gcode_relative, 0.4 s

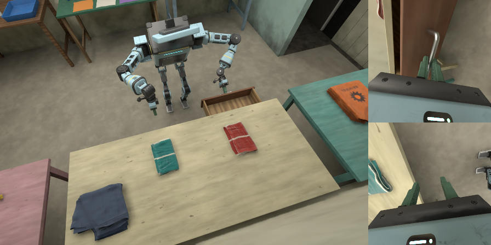R 658 -277 909, 12 0 -99, -99 0 -12, 54. L 525 391 713, 87 -1 -50, -50 -1 -87, 10. Base. Camera 1445 -224 2000, -49 11 -86, 27 96 -4

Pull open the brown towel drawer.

T2 G91 G1 X-10.0 Y0.0 Z0.0 A0.0 B0.0 C0.0 S0.4
